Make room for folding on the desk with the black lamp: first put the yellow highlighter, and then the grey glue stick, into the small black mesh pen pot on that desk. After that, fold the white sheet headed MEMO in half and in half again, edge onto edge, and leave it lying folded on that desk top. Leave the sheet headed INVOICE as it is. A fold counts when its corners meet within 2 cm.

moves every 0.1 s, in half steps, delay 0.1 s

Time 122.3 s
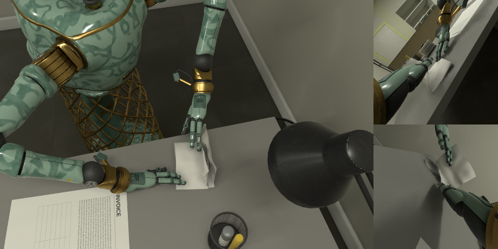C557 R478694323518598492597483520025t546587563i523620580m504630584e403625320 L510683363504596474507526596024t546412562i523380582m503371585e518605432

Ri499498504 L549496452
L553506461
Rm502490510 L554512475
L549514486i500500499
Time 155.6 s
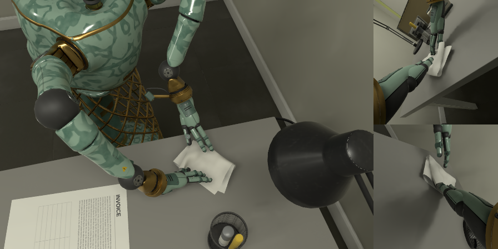C557 R495691320508599486592498540026t547587563i523620579m504631583e443604327 L504684366515599503449505586023t547413562i521379580m501375589e506602417

Ri500500501m500494507 L460522517i501500501m502497497
Ri500499502 L488538514
Ri500498503m500493507 L507536517
Ri500498504m500493508 L518520521
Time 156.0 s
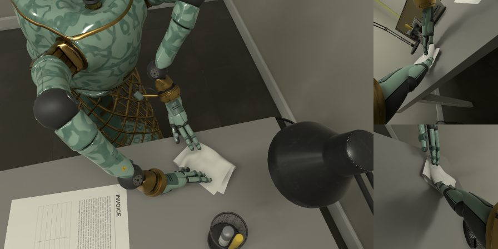C557 R495691320508599486592498540026t547587563i522621579m503631583e443603328 L498689369515599503449505586025t547413562i522379581m504371585e504604414

Ri500497505 L519514523i500499499
Ri499496505m500493508 L513518518
Ri499496504 L507516512m498505506
hold
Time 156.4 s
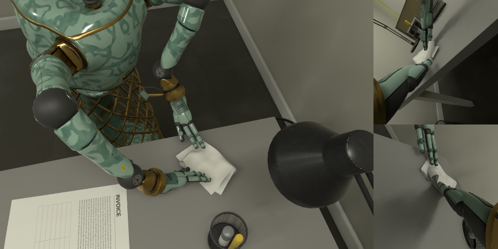C557 R495691320508599486592498540025t547587563i523620582m504629585e443603327 L501692372516599502450506586029t547413562i523376578m505366579e507606415

L504494505i499503503m497509511e505498506
Rm499493507 L501472504m497510512
Ri499498503 L491452504i499504503m497510511
L479440508i500502502m497507507
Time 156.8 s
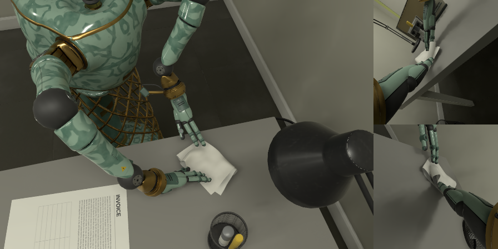C557 R495691320509599486591498540024t547587563i522620582m504629585e443604327 L501688373515599503450506586024t547413562i522379581m504372587e507604417

L473446510i500500501m499500500
Rm500493507 L473460510m501496496
Ri500498502 L480478507i500499500m501495495
Rm501493507 L491492504
